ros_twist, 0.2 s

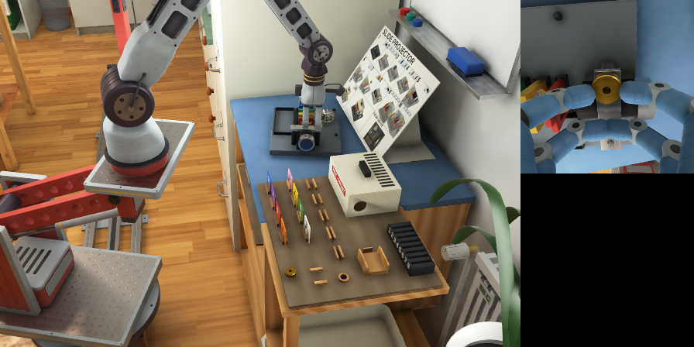R 739 251 91, 1 1 -100, 7 -100 -1, 19, tips 16 -17 131, 18 18 130, -18 4 129, -18 -6 129. Base. Camera 821 -1081 924, -14 78 -61, 99 17 -1

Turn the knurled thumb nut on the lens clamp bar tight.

twist: {linear: {x: -0.005, y: 0.009, z: 0.000}, angular: {x: 0.00, y: 0.04, z: -0.41}}
gripper: {position: 0.005}
thumb: {thumb_x: 0.000, thumb_y: 0.000, thumb_z: 0.000}
index: {index_x: 0.000, index_y: 0.000, index_z: 0.000}
middle: {middle_x: 0.000, middle_y: 0.000, middle_z: 0.000}
ring: {ring_x: 0.000, ring_y: 0.000, ring_z: 0.000}
cmd_vel: {linear: {x: 0.000, y: 0.000}, angular: {z: 0.00}}
